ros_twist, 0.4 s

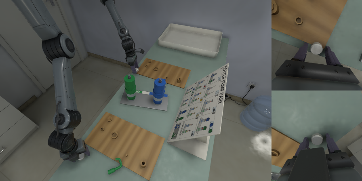R 196 -535 15, 0 0 -100, -81 -59 0, 60. L 322 138 19, 26 -9 -96, -1 -100 9, 60. Base. Camera 531 -662 724, -17 63 -76, 97 22 -4

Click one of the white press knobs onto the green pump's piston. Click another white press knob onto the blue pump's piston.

right_twist: {linear: {x: -0.002, y: 0.000, z: -0.003}, angular: {x: 0.00, y: 0.00, z: 0.00}}
right_gripper: {position: 0.021}
left_twist: {linear: {x: 0.000, y: 0.000, z: 0.000}, angular: {x: 0.00, y: 0.00, z: 0.00}}
left_gripper: {position: 0.022}
cmd_vel: {linear: {x: 0.000, y: 0.000}, angular: {z: 0.000}}
